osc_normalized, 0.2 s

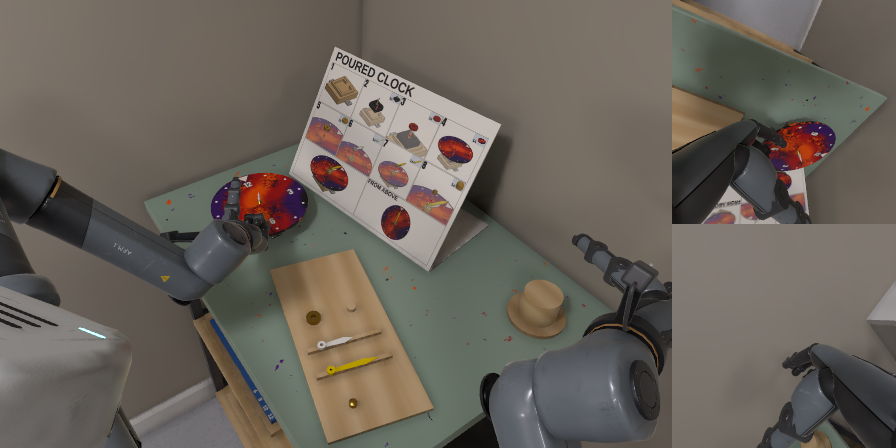R 636 -27 353, 67 73 -16, 70 -69 -21, 96, tips 17 -13 122, 29 106 123, 6 107 125, -18 107 121. L 474 553 127, 63 77 7, -17 5 98, 62, tips 17 7 123, 28 -99 125, 6 -44 75, -13 -40 67. Camera 129 -144 783, 46 57 -68, 77 -63 -1

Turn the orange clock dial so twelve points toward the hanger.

[0.000, 0.000, 0.000, 0.000, 0.000, 0.000, -1.00, 0.000, 0.000, 0.000, 0.000, 0.000, 0.000, 0.000, 0.000, 0.000, 0.000, 0.000, 0.000, 0.119, 0.038, 0.070, -0.139, -0.245, 0.174, -0.27, 0.000, 0.000, 0.000, 0.000, 0.000, 0.000, 0.000, 0.000, 0.000, 0.000, 0.000, 0.000]
